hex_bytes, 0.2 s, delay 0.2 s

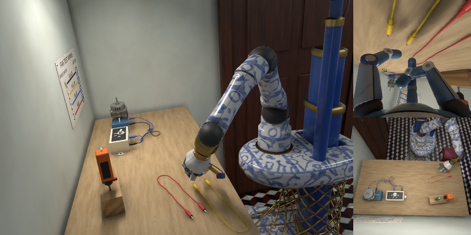R -7 604 866, -28 86 42, -90 -9 -43, 20, tips 0 -34 142, -18 -10 95, 0 0 140. Base. Camera 664, -4 39 92, 100 10 0

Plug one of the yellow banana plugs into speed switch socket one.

8087FB80080C7F880DDB8800800800800800800800800800800800800
